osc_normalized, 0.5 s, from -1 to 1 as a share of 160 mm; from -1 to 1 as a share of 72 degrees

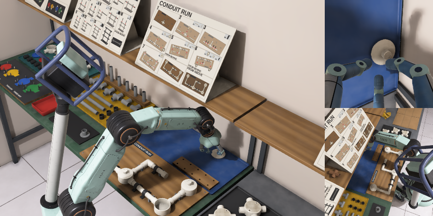R 627 102 63, 37 16 -91, 92 -22 34, 27, tips 0 -22 147, 19 11 146, -18 10 146. Base. Camera -88 -1115 1294, 29 76 -58, 93 -36 0

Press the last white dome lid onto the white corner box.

[0.156, 0.113, -0.016, -0.017, -0.020, 0.046, 0.61, 0.000, 0.000, 0.000, 0.000, 0.000, 0.000, 0.000, 0.000, 0.000, 0.000, 0.000, 0.000]
